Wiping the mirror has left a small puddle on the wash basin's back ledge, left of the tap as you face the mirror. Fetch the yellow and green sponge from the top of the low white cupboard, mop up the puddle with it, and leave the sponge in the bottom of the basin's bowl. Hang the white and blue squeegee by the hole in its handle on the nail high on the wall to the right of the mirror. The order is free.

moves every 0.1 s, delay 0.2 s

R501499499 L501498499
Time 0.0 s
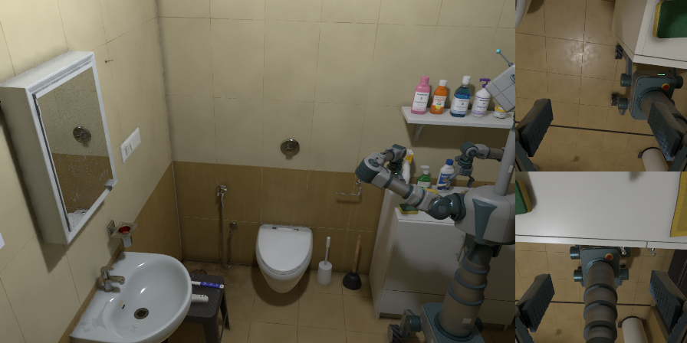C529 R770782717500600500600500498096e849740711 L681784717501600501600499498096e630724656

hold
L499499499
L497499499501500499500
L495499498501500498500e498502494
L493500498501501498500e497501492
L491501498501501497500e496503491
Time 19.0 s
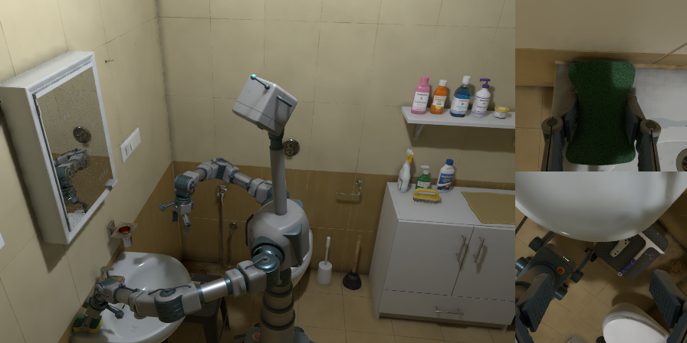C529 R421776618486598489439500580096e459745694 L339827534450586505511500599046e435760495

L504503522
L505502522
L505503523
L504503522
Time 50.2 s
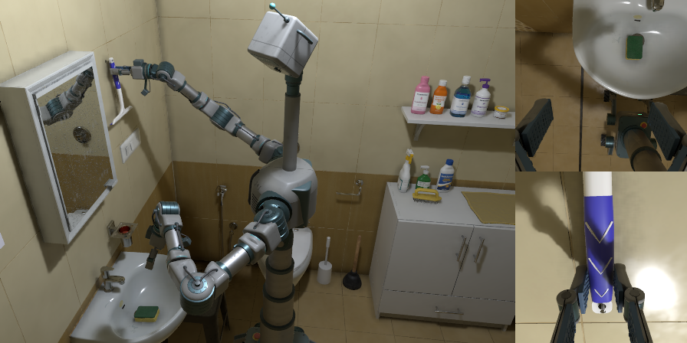C529 R354621686401500511489500401024e466676689 L413746534467594503511500599096e464715462

hold
R502500500
R501500500500500500538
R501500501
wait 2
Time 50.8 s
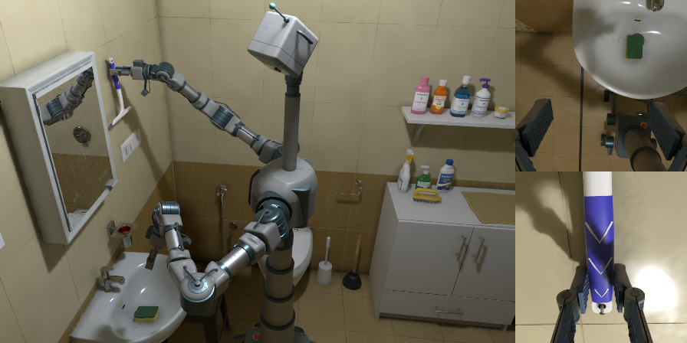C529 R353622686401500511489500401040e466676689 L413746534467594503511500599096e464715462

hold
hold
R503499500
R506498500
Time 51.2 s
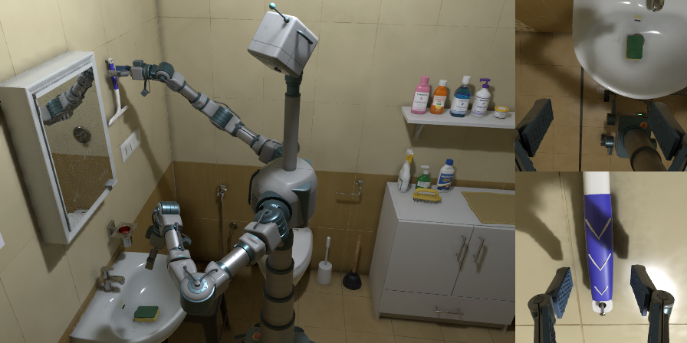C529 R353622686401500511489500401062e466676689 L413746534467594503511500599096e464715462

R511498500
R518497499
R524495498
R530492497
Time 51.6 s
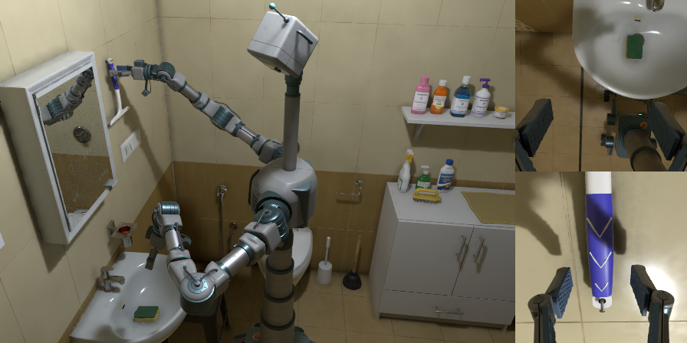C529 R356622685401500511489500401062e468677692 L413746534467594503511500599096e464715462

R534489497
R538486496
R540485496
R540484496499500500500
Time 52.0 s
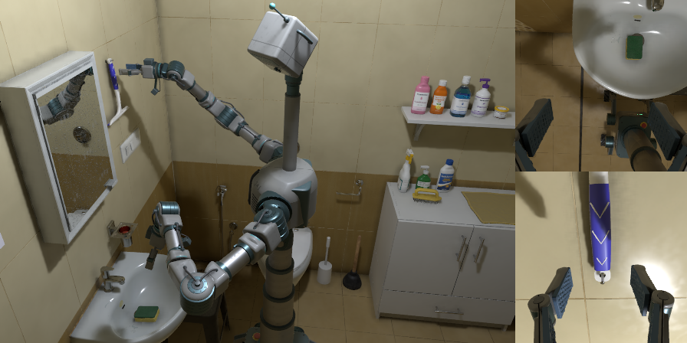C529 R371618684401500511489500401062e473678700 L413746534467594503511500599096e464715462

R538484496
R530488496
R520491498
R510494499
